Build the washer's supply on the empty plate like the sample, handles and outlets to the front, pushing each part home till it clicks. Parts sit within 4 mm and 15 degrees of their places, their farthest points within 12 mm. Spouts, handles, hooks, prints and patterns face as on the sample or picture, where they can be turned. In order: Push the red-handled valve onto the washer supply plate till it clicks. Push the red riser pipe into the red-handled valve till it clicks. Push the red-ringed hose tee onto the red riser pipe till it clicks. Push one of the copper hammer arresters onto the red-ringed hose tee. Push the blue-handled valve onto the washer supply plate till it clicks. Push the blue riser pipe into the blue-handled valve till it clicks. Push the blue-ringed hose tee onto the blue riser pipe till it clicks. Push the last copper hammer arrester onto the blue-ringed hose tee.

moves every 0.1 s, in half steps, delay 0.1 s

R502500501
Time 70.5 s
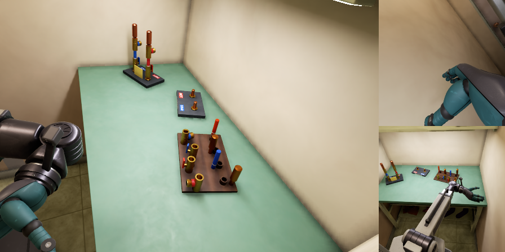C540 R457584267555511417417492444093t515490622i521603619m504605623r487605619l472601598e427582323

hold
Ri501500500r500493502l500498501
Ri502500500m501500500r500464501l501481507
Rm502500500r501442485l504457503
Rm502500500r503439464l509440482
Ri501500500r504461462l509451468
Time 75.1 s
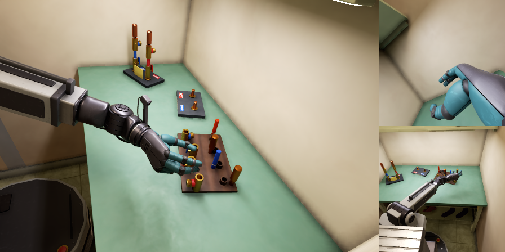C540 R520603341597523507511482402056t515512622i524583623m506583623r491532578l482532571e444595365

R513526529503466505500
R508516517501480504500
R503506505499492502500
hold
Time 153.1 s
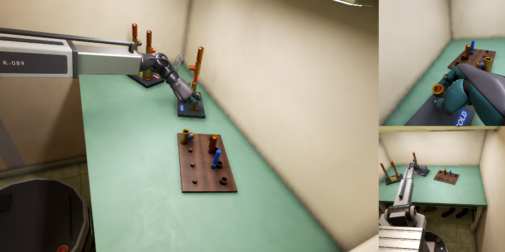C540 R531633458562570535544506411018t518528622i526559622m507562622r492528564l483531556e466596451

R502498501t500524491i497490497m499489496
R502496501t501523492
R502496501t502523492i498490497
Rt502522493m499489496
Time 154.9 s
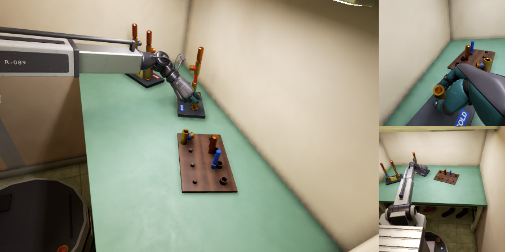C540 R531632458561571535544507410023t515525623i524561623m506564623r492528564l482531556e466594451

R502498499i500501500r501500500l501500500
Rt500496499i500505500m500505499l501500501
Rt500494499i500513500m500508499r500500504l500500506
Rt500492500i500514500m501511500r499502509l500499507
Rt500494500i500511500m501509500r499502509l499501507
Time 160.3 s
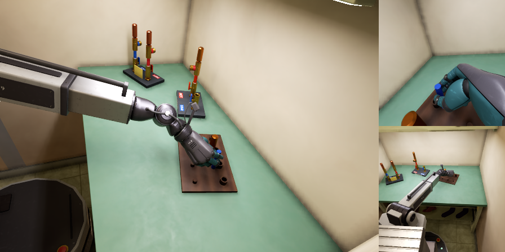C540 R546634373569565531540500408014t515533623i524561622m507562623r491531579l482532570e474599380

Rt500509497m500495498r500500498l501500500
Rt501515495i499497499m499492497r500499496l501499497
Rl502499496
Ri499495499r500499496
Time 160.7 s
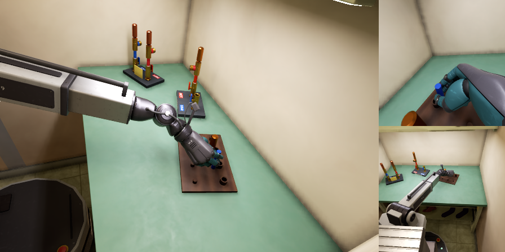C540 R546634373569565531540500408011t515535622i524560622m506561622r491531577l482531568e474599380

Ri499495499m500493498r500499496l502500496
Rr500499496l501499496
Rr500499496l501499496
Rt501513495m500493497r500499496l501499496
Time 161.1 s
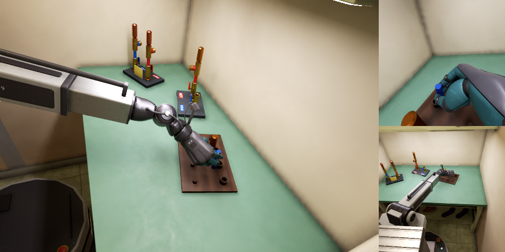C540 R546634373569565531540500408010t515535622i523560622m506561623r492530573l484530563e474599380

Rr500499496
Ri499495499m499492497r500499496l500500498
Rt501514495r500499496l500501498
R499502502r500499496
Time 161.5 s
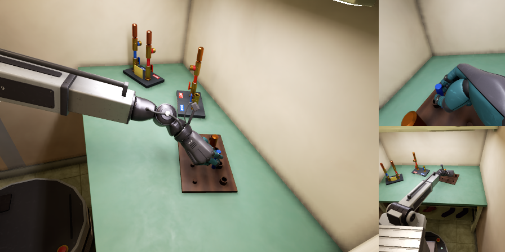C540 R546634373569565531540500408010t515535622i523560622m506560623r492528569l484530559e474599380

Ri500494499r500500496l500501499
Rt501515495l500501499
Rt501516494m500491497
Rr500501497
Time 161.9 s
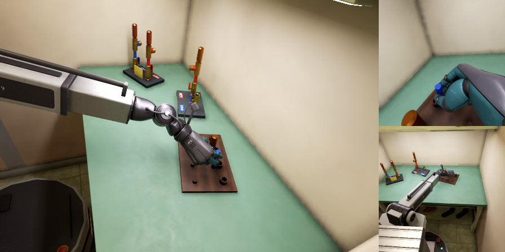C540 R546634373570565531540500408010t515535622i524559622m506560623r492528566l483531557e474600380

R502496501
R502474501500498500500
R496454507500496500500
R473448530500488500500
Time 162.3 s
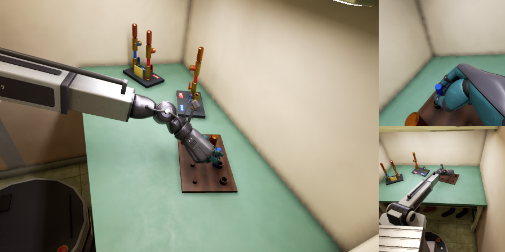C540 R546630373569565531541500409010t515535622i524559622m506560623r492529564l483531556e474597380

R453450555498478499500
R448456572498474499500
R449464583499476502500
R456468589499478502500
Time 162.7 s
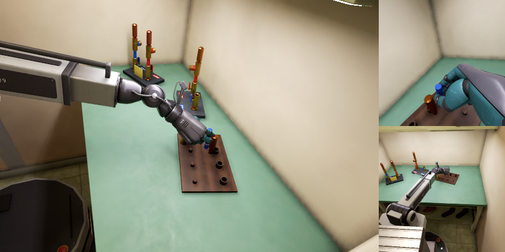C540 R536620386563566541555499416010t515535622i524559622m506560623r492529564l483531556e464588384

R462470595500476500500
R471474600500476500500
R481474603499476502500
R490476605499476502500
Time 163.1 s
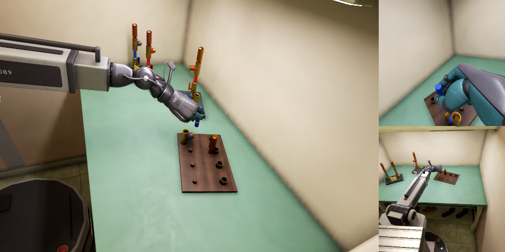C540 R527613408555566550568499427010t515535622i524559622m506560623r492529564l483531556e455582394

R497478603502476501500
R508478604502476501500
R516482604499476502500
R523486600499476502500
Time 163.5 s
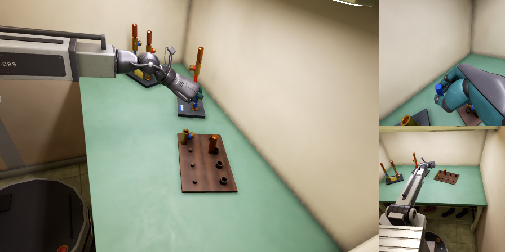C540 R527608432545567559580499440010t515535622i524559622m506560623r492529564l483531556e457577407

R528490589500478500500
R529496567500480500500
R521502542500484500500
R512504518500490500500t500516494m500491496
